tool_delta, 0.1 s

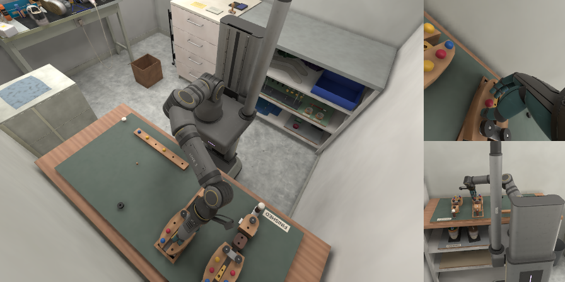R -32 703 118, -5 100 5, -78 -1 -62, 36, tips 13 15 105, 17 63 105, 3 63 106. Base. Camera 773, 5 82 57, 100 -7 0

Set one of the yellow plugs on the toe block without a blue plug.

R500500497500500500501t500500500i500500500m500500500 B500500500
